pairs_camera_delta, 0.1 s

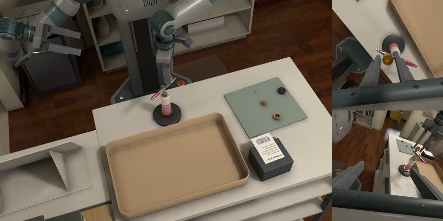R -352 -267 1536, 93 15 34, 18 62 -77, 128. L 10 -129 1471, 7 60 80, -18 80 -58, 38. Base. Camera 2189, -8 -60 -80

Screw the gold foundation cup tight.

R: position x=+0 y=+0 z=+0 | L: position x=+0 y=+0 z=+0 rotation rx=+0.1 ry=+0.0 rz=+0.0 grip=-38 | base forward=+0 left=+0 turn_left=+0.0
